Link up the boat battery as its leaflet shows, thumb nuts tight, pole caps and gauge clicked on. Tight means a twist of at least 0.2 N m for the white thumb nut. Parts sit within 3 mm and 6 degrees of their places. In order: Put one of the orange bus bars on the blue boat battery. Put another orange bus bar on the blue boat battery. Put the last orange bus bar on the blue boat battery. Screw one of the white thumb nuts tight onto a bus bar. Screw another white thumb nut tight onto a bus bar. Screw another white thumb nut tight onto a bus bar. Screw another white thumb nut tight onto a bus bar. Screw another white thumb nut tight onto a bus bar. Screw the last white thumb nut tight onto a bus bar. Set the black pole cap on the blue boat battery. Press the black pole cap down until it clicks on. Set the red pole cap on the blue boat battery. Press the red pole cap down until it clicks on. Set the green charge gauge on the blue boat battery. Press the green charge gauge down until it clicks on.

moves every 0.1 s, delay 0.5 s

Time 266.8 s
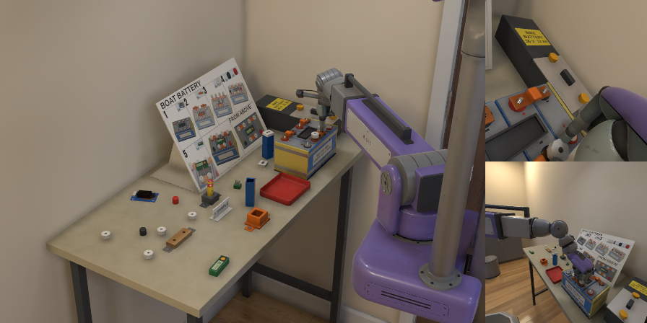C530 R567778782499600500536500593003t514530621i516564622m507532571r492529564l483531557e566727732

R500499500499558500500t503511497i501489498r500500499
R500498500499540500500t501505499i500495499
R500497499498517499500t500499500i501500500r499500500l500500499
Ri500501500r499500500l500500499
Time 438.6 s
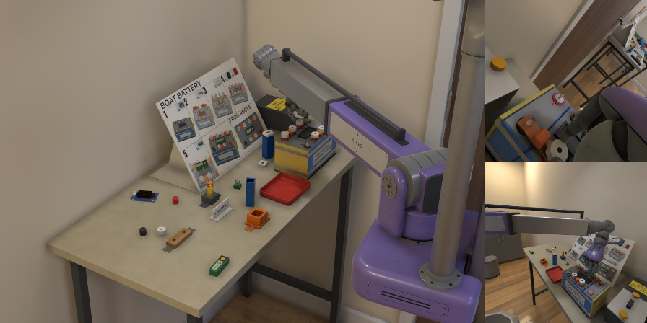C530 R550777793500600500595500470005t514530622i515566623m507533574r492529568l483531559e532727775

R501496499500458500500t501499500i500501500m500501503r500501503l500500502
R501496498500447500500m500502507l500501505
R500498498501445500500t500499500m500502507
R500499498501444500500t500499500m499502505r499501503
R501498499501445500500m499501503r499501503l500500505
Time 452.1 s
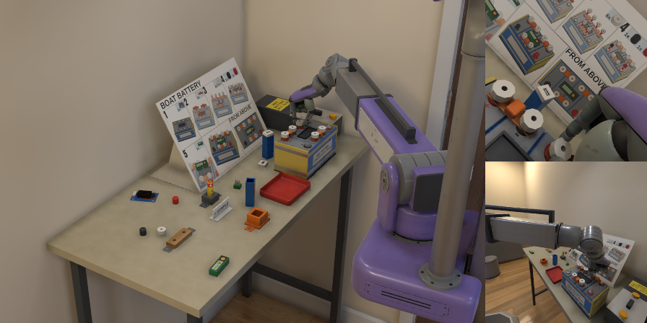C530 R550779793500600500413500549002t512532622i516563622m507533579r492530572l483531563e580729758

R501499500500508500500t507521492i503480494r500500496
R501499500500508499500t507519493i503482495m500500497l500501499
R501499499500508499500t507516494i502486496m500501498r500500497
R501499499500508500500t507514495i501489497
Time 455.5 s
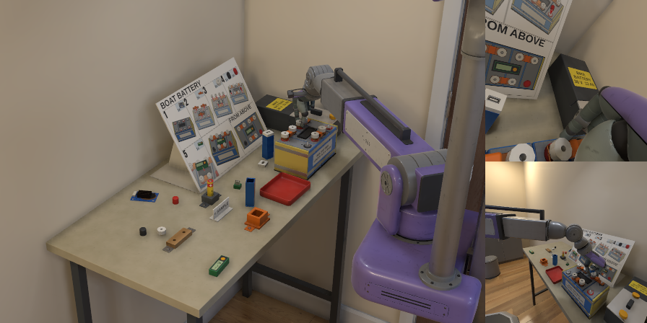C530 R550779793500600500473500596007t512528622i516567623m507533570r492528565l483531557e568729743

R500487499i499497500m500501503
R500486499m500501503r500501503l500501505
R500490500r500500502
Ri500499500m500501502
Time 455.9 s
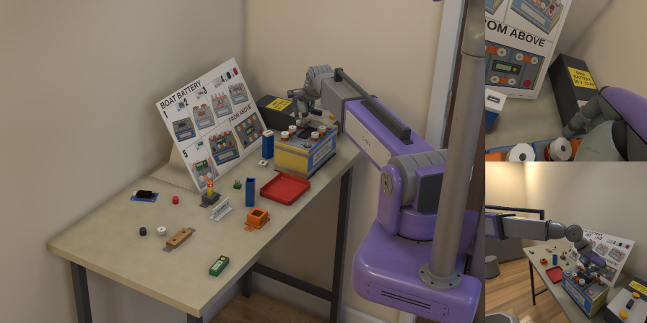C530 R550779793500600500473500596016t515524622i516574623m506535580r492529571l482531563e568728743

hold
Rm500500501
Rt500499500i500501500
R497493496
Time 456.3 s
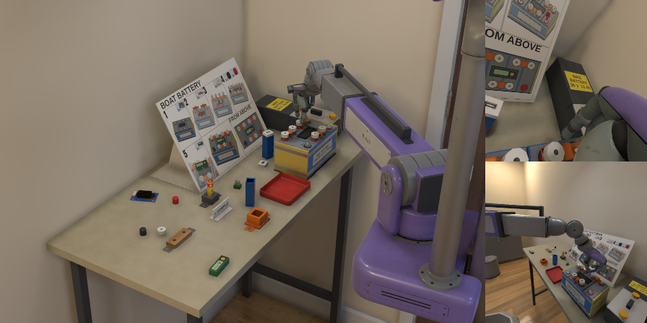C530 R550774793500600500473500596014t515525622i515571623m506536585r491532577l482531569e568724743

R492484491
R482483480500495500500
R472489468500490500500
R464497460500485500500
R460503456500480500500
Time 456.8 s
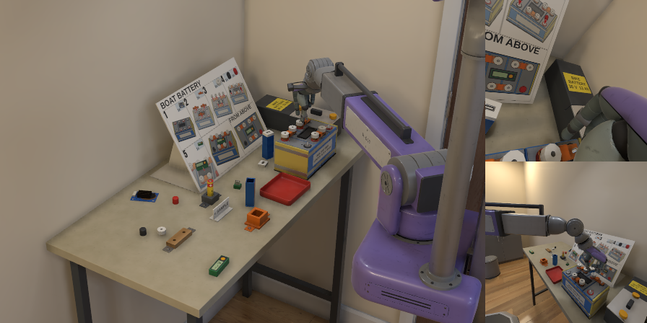C530 R549773792500600500473500596015t515524622i515571623m506536587r491531578l482532570e568723742

R459507456499477500500
R459510455499475501500
R460511457499473501500
R461511457499471501500
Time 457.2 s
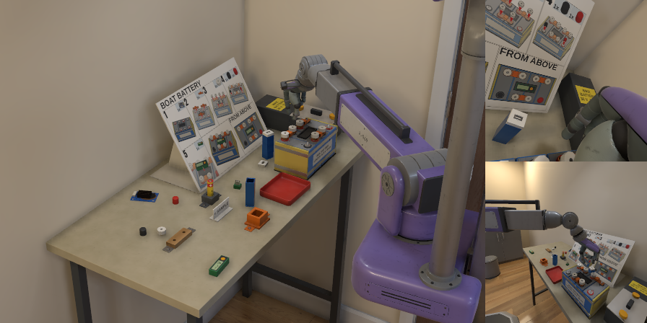C530 R538768780501600500460500592015t515524622i515571623m506536587r491531578l482532570e561719732

R460511457500470501500
R461511458500469501500
R461511458499468501500
R462511459499468500500
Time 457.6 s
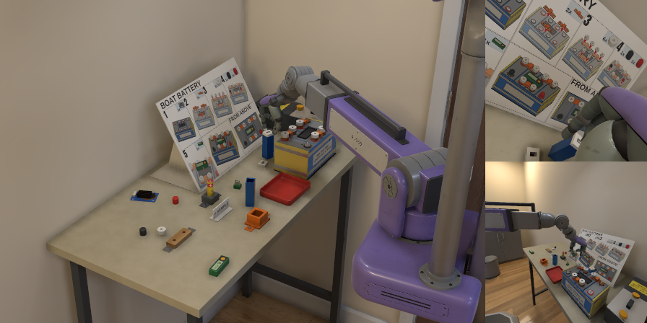C530 R520772761501600500430500571015t515524622i515571623m506536587r491531578l482532570e553723721

R461511458499467500500
R462511459499468501500
R461511458499469501500
R461511458499469501500
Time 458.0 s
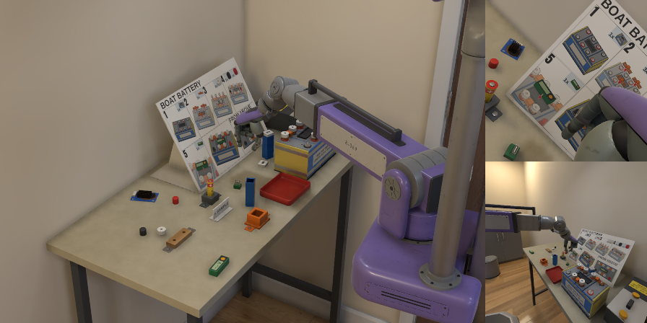C530 R503777743500600501406500533015t515524622i515571623m506536587r491531578l482532570e544727716

R460511457499470500500
R460511457499472500500
R459512456499473500500
R460512457499476501500
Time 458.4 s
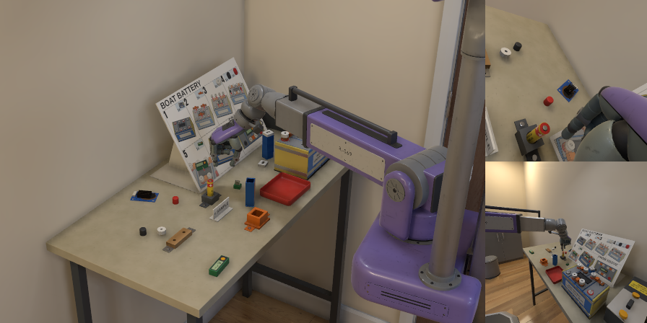C530 R486782725501600501401501486015t515524622i515571623m506536587r491531578l482532570e528731712

R462511460499480501500
R466510463499484500500
R474511472499489500500
R482512480499493501500
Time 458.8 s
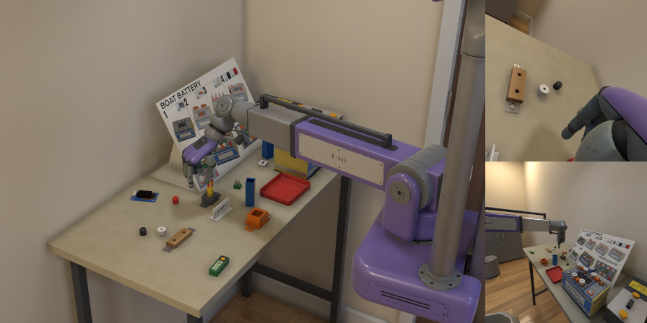C530 R468787706501600501416501446015t515524622i515571623m506536587r491531578l482532570e508735707

R489510487499496501500
R494508493
R498505497
R500501499500500500500
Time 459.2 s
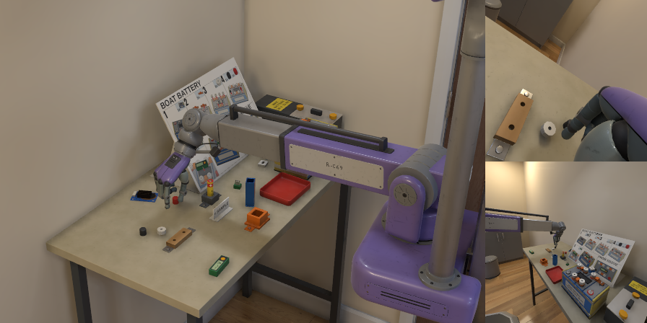C530 R453792690501600501432501427015t515524622i515571623m506536587r491531578l482532570e490739699

hold
hold
hold
hold
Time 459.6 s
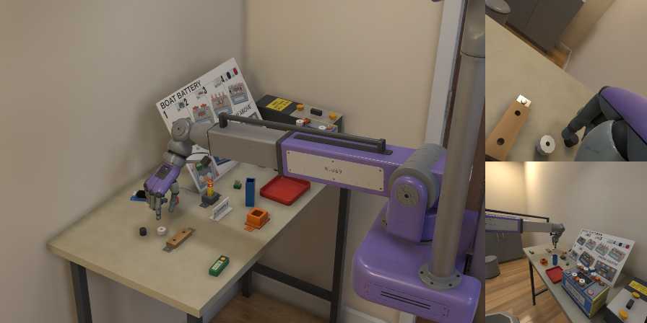C530 R450796686500600500435500424015t515524622i515571623m506536587r491531578l482532570e486743696

R501499501
R502499501
R502499501
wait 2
R499502495500493500500
R496506490500487500500
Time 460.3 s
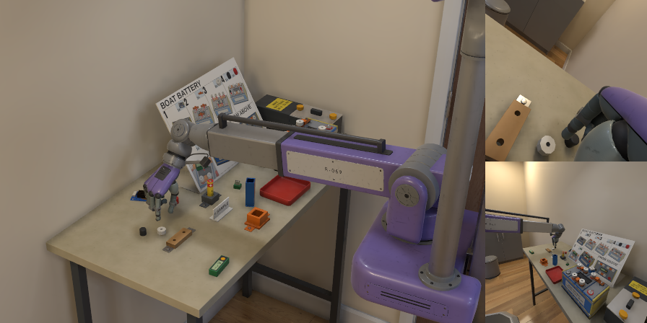C530 R450796687500600500435500424015t515524622i515571623m506536587r491531578l482532570e486743696

R495512489500487500500
R496515491500490500500
R498516495500494500500
R500514498
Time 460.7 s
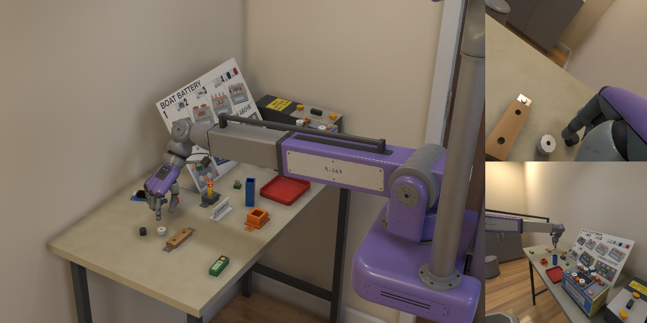C530 R450797686500600500438500422015t515524622i515571623m506536587r491531578l482532570e485743696

R501510500
R501506500
hold
hold
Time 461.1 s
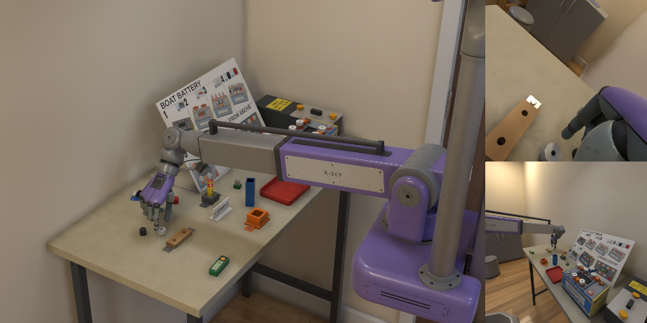C530 R448803682500600500450500413015t515524622i515571623m506536587r491531578l482532570e479749695

Rt500501500i500499500
Rt500504500i500496500
hold
Rt500504501i500495500
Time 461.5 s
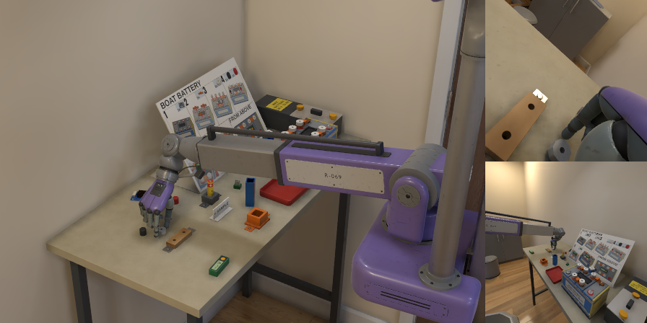C530 R448807682500600500450500413015t515524622i515571623m506536587r491531578l482532570e479752695

Rt500503500i501495499
Rt500504500i501495499
Rt500500499i500501500
Rt500506499i500497500m500500499r500500499
Rt501511497i501492499m500498496r500499496l501500497
Rt501513496i502487497l502499496
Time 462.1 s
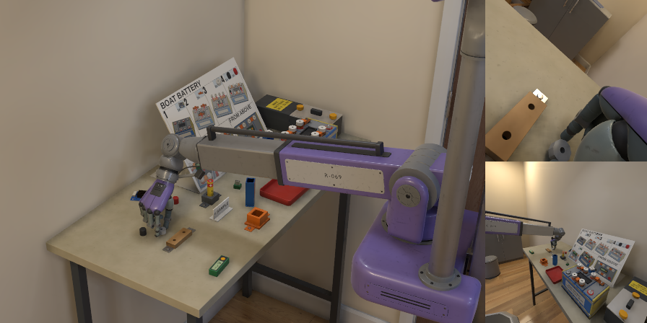C530 R448807682500600500450500413009t515528622i515566623m506536587r491531578l482532570e479752695

Ri502486497m500498496r500499496
R501494501t501513496i502485497m500498496r500499496l502499496
R501487501m500498496r500499496l501499496
R501482500m500499496r500499496l501499496
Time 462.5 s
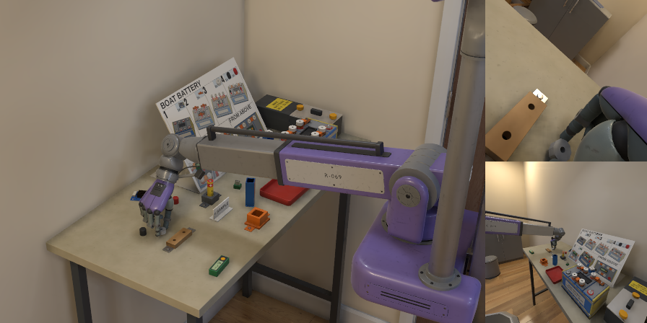C530 R448807682500600500450500413007t515530622i515565623m506536586r491531578l482532570e479752695

R501481500t502515495i502488497m500499496r500499496l501500496
R501488500m501499496r500499496
R501495500m501499496r500499496l500500498
Rm500499496r500499496l500500498
